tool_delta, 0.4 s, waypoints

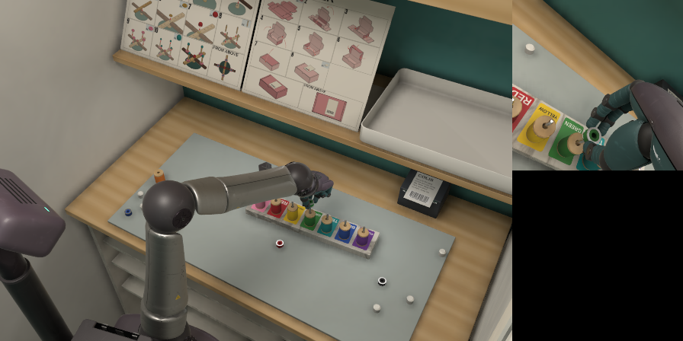R 96 1152 979, 0 100 0, 50 0 87, 13, tips 15 33 124, 23 62 125, 6 61 125, -10 43 56, -22 42 51. Base. Camera 1277, -3 72 69, 100 4 0

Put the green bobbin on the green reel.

R499498513499500500487t500509498i500497499m500495498r500499500l500500500 B500500500
